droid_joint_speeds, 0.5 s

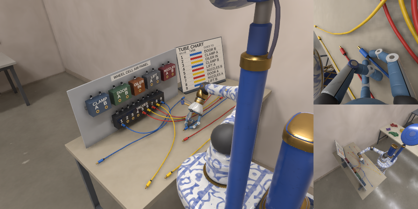R joints 83 91 78 73 133 -87 -106, 444 -255 17, 1 66 -75, 0 -75 -66, 27, tips 0 29 102, 16 8 145, -15 8 145. Torso joints 577. Base. Camera -231 572 814, 65 -57 -51, -70 -71 -9

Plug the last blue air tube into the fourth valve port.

[0.01, 0.00, 0.00, 0.01, 0.00, 0.01, 0.00, 0.89, 0.000, 0.000, 0.000, -0.022, -0.020, -0.009, 0.023, -0.021, -0.011, 0.000, 0.000, 0.000, 0.000]
